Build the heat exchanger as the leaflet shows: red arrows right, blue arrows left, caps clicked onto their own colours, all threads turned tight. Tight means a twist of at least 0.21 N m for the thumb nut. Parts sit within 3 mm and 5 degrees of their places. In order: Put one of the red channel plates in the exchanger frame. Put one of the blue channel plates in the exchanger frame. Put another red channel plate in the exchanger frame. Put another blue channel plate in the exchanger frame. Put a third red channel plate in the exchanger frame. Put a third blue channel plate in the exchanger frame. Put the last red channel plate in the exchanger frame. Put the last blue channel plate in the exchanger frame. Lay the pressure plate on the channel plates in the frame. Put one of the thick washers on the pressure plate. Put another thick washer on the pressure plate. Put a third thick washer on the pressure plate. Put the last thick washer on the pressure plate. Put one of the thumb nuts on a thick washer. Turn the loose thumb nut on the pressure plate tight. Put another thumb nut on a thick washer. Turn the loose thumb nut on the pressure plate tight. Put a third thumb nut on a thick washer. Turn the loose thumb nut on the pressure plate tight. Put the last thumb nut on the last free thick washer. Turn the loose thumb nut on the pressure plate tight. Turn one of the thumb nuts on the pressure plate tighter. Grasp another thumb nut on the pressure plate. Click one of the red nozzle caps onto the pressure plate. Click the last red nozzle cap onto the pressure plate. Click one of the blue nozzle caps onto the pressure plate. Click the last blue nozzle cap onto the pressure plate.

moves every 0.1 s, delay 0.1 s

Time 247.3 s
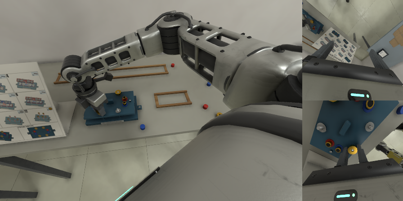C552 R445608317500600500578500437027e514536331 L369495248500600500419500441110e402471192 E464552

R500500501500513500500
hold
hold
R500500500500476500510
R500500500500451500500
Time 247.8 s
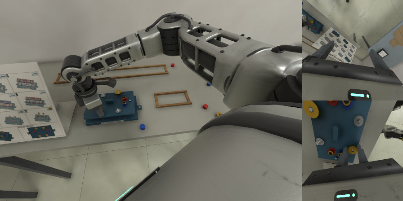C552 R445608317500600500555500416027e514536331 L369495248500600500419500441110e401471192 E464552

R500500500500440500500
R500500500500440500500
R500500500500440500500e498494500
R500500500500440500500
R500500500500440500500
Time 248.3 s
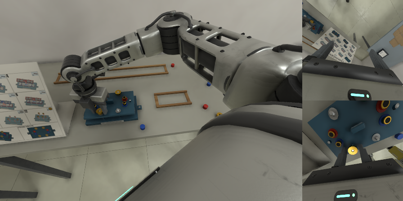C552 R445608317500600499600500502037e513535331 L369495248500600500419500441110e401471192 E464552

R500500500501441500500
R500500500500441500500
R500500500500440500500
R500500500500440500500
R500500500500440500500
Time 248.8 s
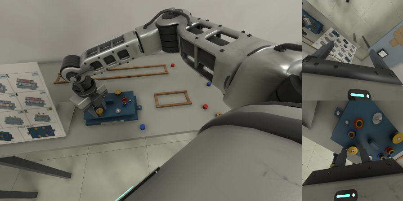C552 R445608317500600500544500590037e513534331 L369495248500600500419500441110e401471192 E464552

R500500500500440500500
R500500500500440500500
R500500500500441500500
R500500500500441500500e499495500
R500500500500440500500
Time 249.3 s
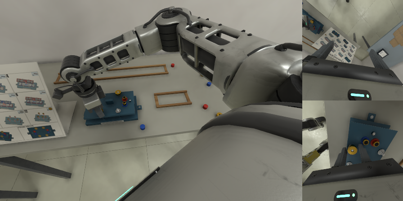C552 R445608317500600500440500580037e513533331 L369495248500600500419500441110e401471192 E464552

R500500500500440500500
R500500500500440500500
R500500500500440500500
R500500500500440500500
R500500500500441500500
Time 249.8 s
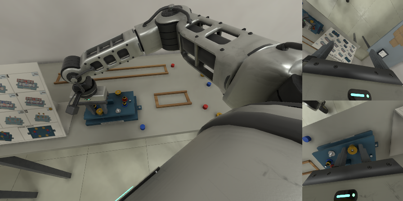C552 R445608317500600500402500482037e512532331 L369495248500600500419500441110e401471192 E464552

R500500500500441499500
R500500500500448499463
R500500500500489500500
R500500500500533500500
R500500500500555500500
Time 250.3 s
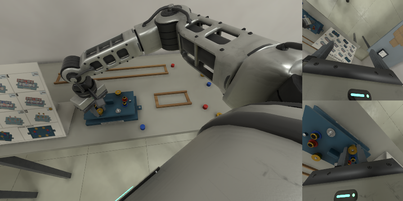C552 R445608317500600500445500416025e512532331 L369495248500600500419500441110e401471192 E464552

R500500500500560500500e499497500
R500500500500560500500
R500500500500560500500
R500500500500560500500
R500500500500560500500
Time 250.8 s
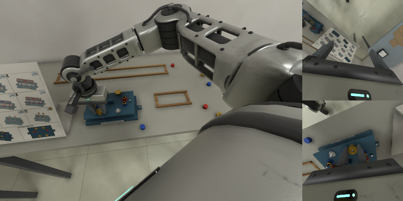C552 R445608317500600500400500507025e512532331 L369495248500600500419500441110e401471192 E464552

R499500500500560500500
R499500500500560500500
R499500500500560500500
R499500500500560500500
R499500500500560500500
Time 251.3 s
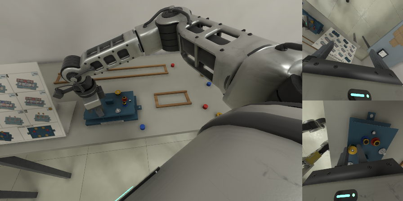C552 R445608317500600500462500592025e512533331 L369495248500600500419500441110e401471192 E464552

R499500500500560500500
R499500500500560500500
R499500500500559500500e500499500
R499500500500559500500
R499500501500560500500
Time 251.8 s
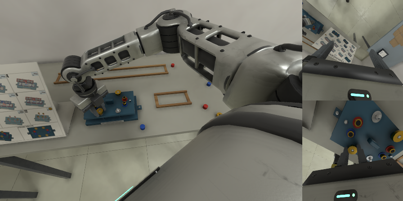C552 R445608317500600500565500576025e513534331 L369495248500600500419500441110e401471192 E464552

R499500501500560500500
R499500501500560500500
R499500501500560500500
R500500501500560500500
R500500501500560500500
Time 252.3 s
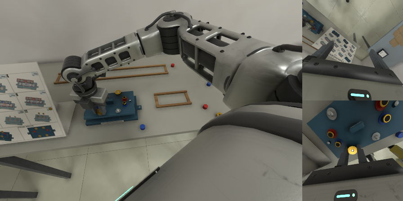C552 R445608317500600500597500477025e513536331 L369495248500600500419500441110e401471192 E464552

R500500501500556500500e500500500
R500500501500535500500
R500500500500513500500
hold
hold
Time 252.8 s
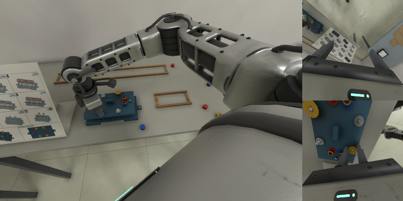C552 R445608317500600500555500416025e514536331 L369495248500600500419500441110e401471192 E464552

R500500500500476500512
R500500500500451499500
R500500501500441499500
R500500500500440500500
R500500500500440500500
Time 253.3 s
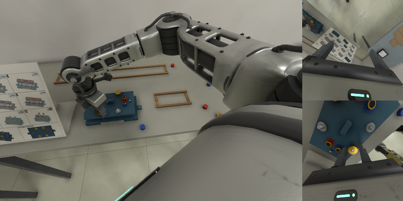C552 R445608317500600500591500458037e513536331 L369495248500600500419500441110e401471192 E464552

R500500500500440500500
R500500500500440500500
R500500500500440500500
R500500500500441500500
R500500500500441500500
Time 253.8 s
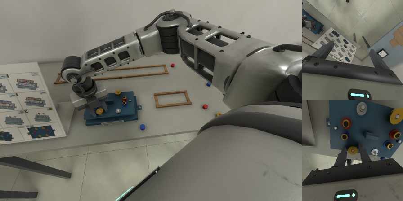C552 R445608317500600500578500563037e513535331 L369495248500600500419500441110e401471192 E464552

R500500500500440500500e498495500
R500500500500440500500
R500500500500440500500
R500500500500440500500
R500500500500440500500
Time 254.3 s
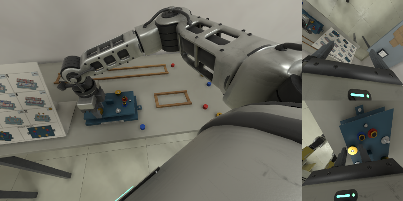C552 R445608317500600500479500598037e513533331 L369495248500600500419500441110e401471192 E464552

R500500500500441500500
R500500500500441500500
R500500500500440500500
R501500500500440500500
R501500500500440500500
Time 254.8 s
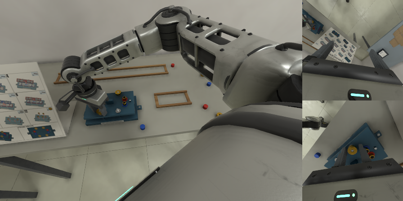C552 R445608317500600500403500526037e513533331 L369495248500600500419500441110e401471192 E464552

R500500500500440500500
R499500500500440500500
R500500500500441500500e496496499
R500500500501449500463
R500500500501489500500
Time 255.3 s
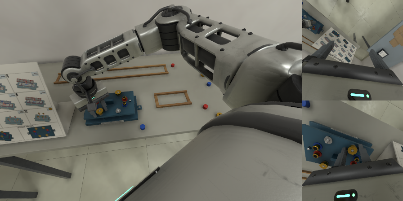C552 R445608317500600500433500426037e512532331 L369495248500600500419500441110e401471192 E464552

R500500500500533500500
R500500500500555500500
R500500500500560500500
R500500500500560500500
R500500500499560500500
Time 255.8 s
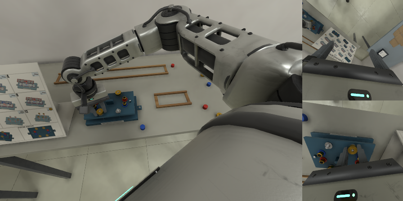C552 R445609317500600501407500464027e512532331 L369495248500600500419500441110e401471191 E464552

R500500500499560500500e499499500
R500500500500560500500
R499500500500560500500
R499500500500560500500
R499500500500560500500
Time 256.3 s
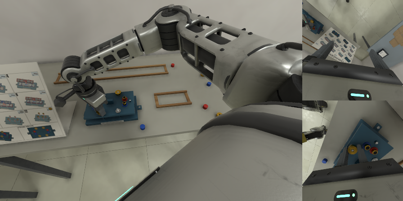C552 R445608317500600500426500567027e512532331 L369495248500600500419500441110e401471192 E464552

R499500500500559500500
R499500500500559500500
R499500500500560500500
R499500500500560500500
R499500500500560500500
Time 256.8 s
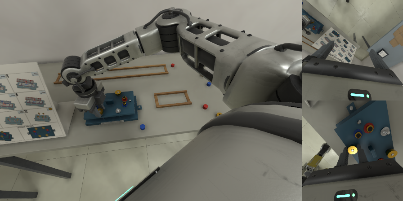C552 R445608317500600500526500597027e513534331 L369495248500600500419500441110e401471192 E464552

R499500500500560500500e500499500
R499500501501560500500
R499500501501560500500
R499500501500560500500
R499500501500560500500
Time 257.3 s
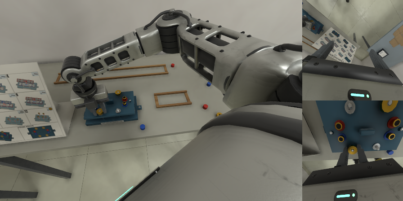C552 R445609317500600500598500520027e513535331 L369495248500600500419500441110e401471192 E464552

R500500501500560500500
R500500501500560500500
R500500501500556500500
R500500501500535500500
R500500500500513500500
